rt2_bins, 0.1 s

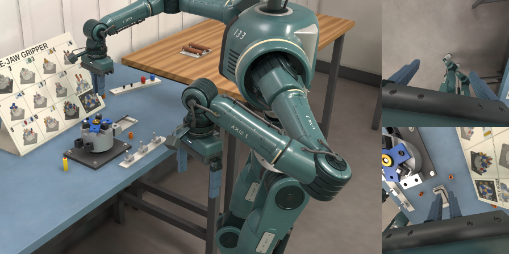R 546 -217 150, 0 0 -100, 73 -68 0, 15. L 232 420 238, -1 -1 -100, 58 -82 0, 110. Base. Camera 273 1456 945, -2 -87 -48, -100 1 3

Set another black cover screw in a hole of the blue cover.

0 124 107 128 128 127 129 221 128 128 128 128 128 128 0 128 128 128
